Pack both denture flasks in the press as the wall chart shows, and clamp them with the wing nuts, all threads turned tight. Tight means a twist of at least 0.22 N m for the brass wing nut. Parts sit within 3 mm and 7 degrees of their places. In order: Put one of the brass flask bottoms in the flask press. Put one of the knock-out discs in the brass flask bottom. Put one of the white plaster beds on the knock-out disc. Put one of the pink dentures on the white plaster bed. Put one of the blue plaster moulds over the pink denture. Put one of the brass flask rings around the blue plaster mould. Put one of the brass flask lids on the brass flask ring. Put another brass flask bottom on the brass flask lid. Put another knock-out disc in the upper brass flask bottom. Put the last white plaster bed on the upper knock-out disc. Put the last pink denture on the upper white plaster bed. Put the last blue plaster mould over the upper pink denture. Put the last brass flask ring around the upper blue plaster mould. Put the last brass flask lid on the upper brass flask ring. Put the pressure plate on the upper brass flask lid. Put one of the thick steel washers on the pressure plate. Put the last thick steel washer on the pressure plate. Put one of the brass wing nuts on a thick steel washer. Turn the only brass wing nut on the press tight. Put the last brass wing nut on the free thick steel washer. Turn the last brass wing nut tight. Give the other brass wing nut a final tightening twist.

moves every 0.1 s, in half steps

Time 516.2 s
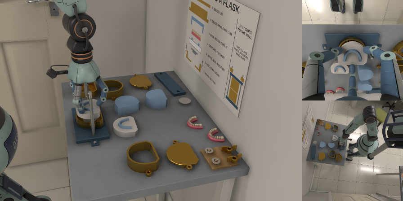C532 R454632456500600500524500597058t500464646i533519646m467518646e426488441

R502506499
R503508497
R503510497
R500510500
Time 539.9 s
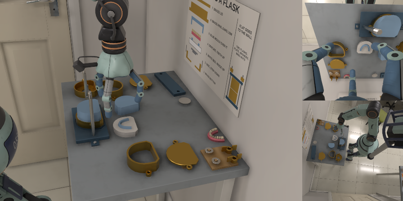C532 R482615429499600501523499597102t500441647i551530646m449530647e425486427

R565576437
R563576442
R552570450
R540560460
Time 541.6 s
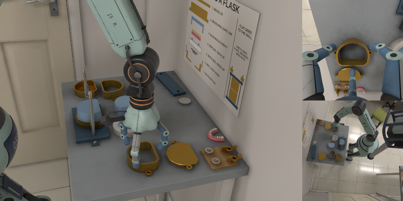C532 R498642413500600500522500598093t500447647i547527646m452528647e451505420

R498524501500500500500i495497500m504498500
R500512500t500496500i495497500m504498500
Ri495497500m504497500
Ri500500501m504497500
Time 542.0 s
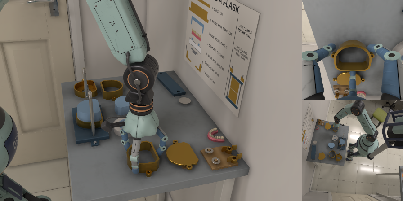C532 R497645413500600500522500598087t500444647i542524646m456525647e453508420

R500500500m504497500
Rt500502500i498499500m501500500
Rt500507500i491495499m507496499
Rt500514499i483490497m515491497
Rt500519498i476486494m523487494
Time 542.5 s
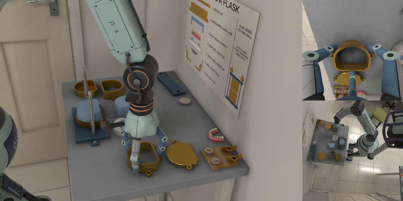C532 R497645413500600500522500598080t500449646i540522647m458522646e453508420

Rt500516498i476488494m524488494
R500496500
R500476500
R497452505
R489430524
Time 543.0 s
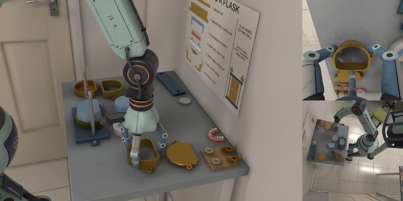C532 R497641414500600500522500598078t500450646i540522647m459522646e450504421

R479416547
R468418569
R459430587498502501500
R454446596
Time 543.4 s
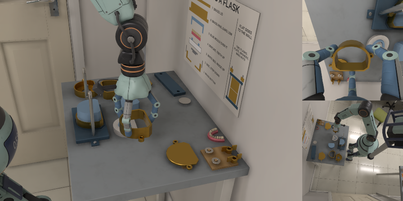C532 R491624428500600499523501597078t500450646i540522647m459522646e437493428

R452454600
R448458601
R442460598503502500500
R428462586
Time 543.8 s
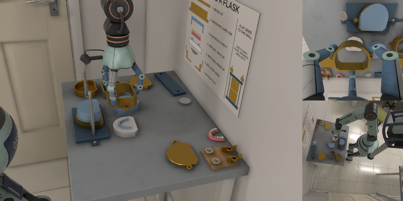C532 R479615449500600499524501597078t500450646i540522647m459522646e424486434

R414470566
R403494532
R401522498
R432550485
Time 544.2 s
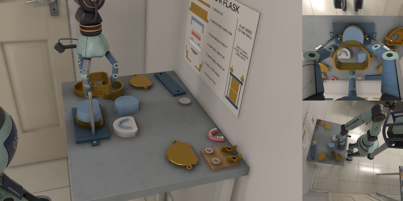C532 R460614457501600499524500597078t500450646i540522647m459522646e412481434

R464564490
R488554497i476490494m524489495
R496534498
R499514498
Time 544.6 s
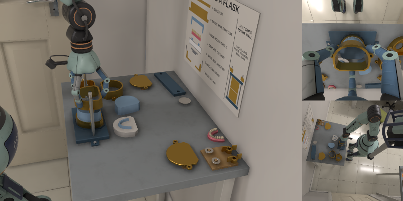C532 R455625456500600500524500597078t500451646i540522647m459522646e419485438

hold
hold
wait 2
R500500500
R500506503
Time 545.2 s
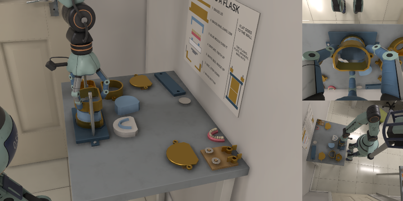C532 R455626456500600500524500597078t500451646i539522647m459522647e420485438

R498508504500502500500
R498508501
R500508500
R500510500
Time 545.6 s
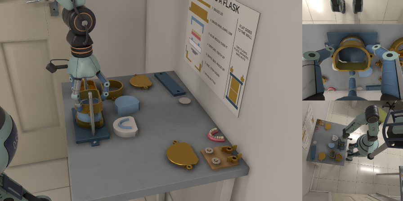C532 R455628456500600500525500597078t500451646i539522647m459522647e422486439

R500510500
R500510500
R500508500m525490494
R500508500
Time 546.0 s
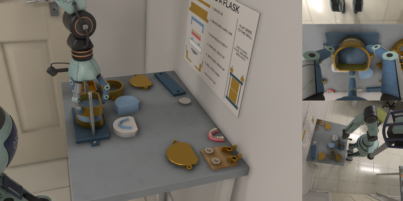C532 R455630456500600500525500597078t500451646i539522647m459522647e424487440

R500510500
R499510498
R500510500
R500508500
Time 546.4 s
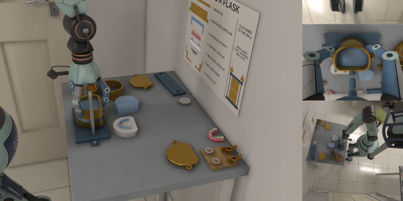C532 R455633456500600500525500597078t500451646i540522647m459523647e427489441

R498508501
R500508500
R500508500
R500508500
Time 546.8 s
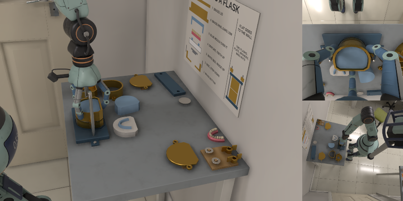C532 R455635456500600500525500597078t500451646i540522647m459523647e429490443

R500508500
R500506500
hold
R500498500
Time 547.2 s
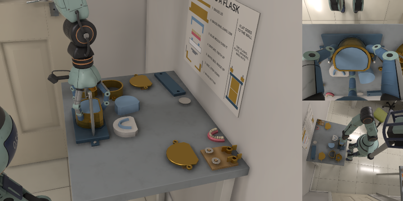C532 R455636456500600500525500597078t500451646i540522647m459523646e430491443

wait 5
R500502500t500510499i483493497m518492497
Rt500503500i495498500m505498500
Rt500499500i501501500m499501500
R500496500t500497500i503502500m497502500
R500478500t500495500i505503500m495503500
